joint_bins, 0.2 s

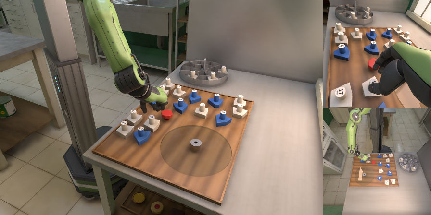R joints -58 57 46 57 76, 34 -573 96, 2 35 -94, 99 -15 -3, 33, tips 14 23 125, 24 71 125, 6 71 125, -10 40 66. Torso joints 864. Base. Camera -339 -1163 568, 48 68 -56, 81 -58 -1

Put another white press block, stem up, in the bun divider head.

134 121 132 109 114 90 128 128 128 128 128 128 128 128 128 128 128 128 128 128 128 128
